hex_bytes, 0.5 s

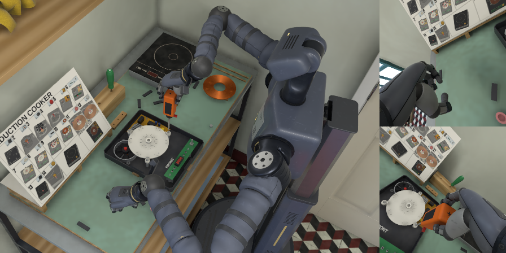R 23 1167 1030, 2 100 -1, -92 2 38, 36, tips 15 20 124, 24 70 125, 8 72 126, -10 43 56, -22 42 51. L -119 1291 651, 0 100 0, 98 0 -19, 14, tips 18 -26 107, 17 -67 108, 6 -44 74, -10 -40 66, -21 -39 59. Base. Camera 2253, 7 79 61, 100 -8 0

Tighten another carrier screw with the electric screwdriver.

7F78088A2800800800C97800800800800800800800800800800800800800800800800800800800800800DA9800800800800800800800800800800800800800800800800800800
